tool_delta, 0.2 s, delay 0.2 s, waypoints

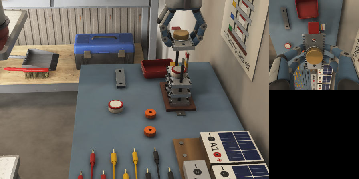R 131 416 905, 1 100 0, 100 -1 8, 49, tips 19 -32 146, 18 33 146, -18 33 146, -18 -33 146. Camera 1455, 1 54 84, 100 -1 0

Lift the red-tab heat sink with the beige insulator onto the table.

R536453516501500499485t500528490i500460484m500460484r500540484
